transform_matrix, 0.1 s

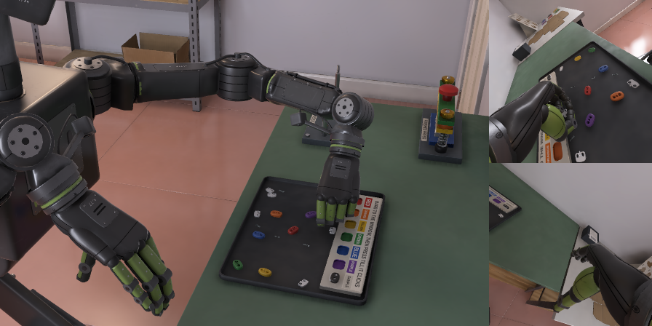R 384 -274 211, 0 0 -100, 100 0 0, 96, tips 15 -12 123, 21 106 124, 4 106 125, -13 107 122, -28 104 102. L 541 207 14, -7 -3 -100, -10 99 -2, 0, tips 18 -39 107, 19 -53 108, 7 -43 69, -10 -41 61, -21 -40 55. Base. Camera 745 -843 789, -28 81 -52, 94 33 0
right matrix: -0.001 1.000 0.004 0.384 1.000 0.001 -0.003 -0.274 -0.003 0.004 -1.000 0.211; gripper: 0.096; thumb: 0.015 -0.012 0.123; index: 0.021 0.106 0.124; middle: 0.004 0.106 0.125; ring: -0.013 0.107 0.122; little: -0.028 0.104 0.102
left matrix: -0.993 -0.099 -0.071 0.541 -0.097 0.995 -0.029 0.207 0.074 -0.022 -0.997 0.014; gripper: 0.000; thumb: 0.018 -0.039 0.107; index: 0.019 -0.053 0.108; middle: 0.007 -0.043 0.069; ring: -0.010 -0.041 0.061; little: -0.021 -0.040 0.055
base: 0.000 0.000 0.000

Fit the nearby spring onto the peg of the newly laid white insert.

right matrix: -0.001 1.000 0.005 0.384 1.000 0.001 -0.002 -0.274 -0.002 0.005 -1.000 0.211
left matrix: -0.985 -0.160 -0.070 0.541 -0.158 0.987 -0.033 0.202 0.075 -0.021 -0.997 0.010; thumb: 0.018 -0.041 0.106; index: 0.020 -0.050 0.107
